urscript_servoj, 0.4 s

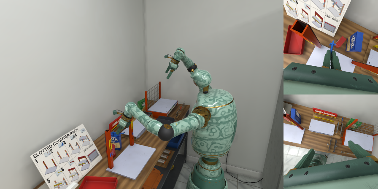R joints 145 31 -78 93 -127 142 -15, 416 -141 539, 48 0 -87, 39 -90 21, 110. L joints 100 69 -78 94 -136 97 9, 573 452 250, 48 12 -87, 23 -97 -1, 4. Torso joints 322. Base. Camera -87 1419 900, 41 -85 -31, -90 -43 -3
servoj([2.5370, 0.5363, -1.3598, 1.6222, -2.2249, 2.4838, -0.2552]) # right
rq_move(0) # right
servoj([1.7436, 1.1988, -1.3672, 1.6457, -2.3821, 1.6864, 0.1531]) # left
rq_move(245) # left
set_torso([0.322])
set_base([0.000, 0.000, 0.0000])

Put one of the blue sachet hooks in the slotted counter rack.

servoj([1.5723, 1.4514, -1.3544, 1.7896, -2.2103, 1.4101, 0.0737]) # left
rq_move(255) # left
set_base([0.000, 0.000, 0.0003])
